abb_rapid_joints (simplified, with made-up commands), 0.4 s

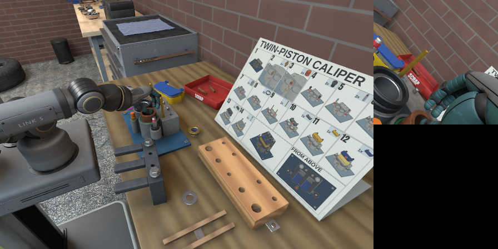R joints -46 -71 -67 144 -49 26 -14, 385 -83 101, 40 14 -91, 85 30 42, 12, tips 13 28 103, 21 53 105, 6 53 105. Torso joints 454. Base. Camera 252 -620 457, 33 72 -62, 90 -44 -3
MoveAbsJ [-46.4,-71.3,-67.0,143.9,-48.7,26.3,-13.6], v10, fine, tool0;
g_MoveTo 12.0;
Set_thumb [13.1,28.2,103.3];
Set_index [20.6,52.8,105.2];
Set_middle [5.6,52.8,105.3];
Set_torso [453.6];
Set_base [0.0,0.0,0.0];

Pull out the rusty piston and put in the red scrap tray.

MoveAbsJ [-46.5,-71.3,-65.4,143.1,-47.8,27.5,-13.2], v20, fine, tool0;
g_MoveTo 18.3;
Set_thumb [12.9,23.9,104.6];
Set_index [19.6,54.3,105.2];
Set_middle [5.5,54.7,105.2];
Set_base [-0.1,0.0,0.0];
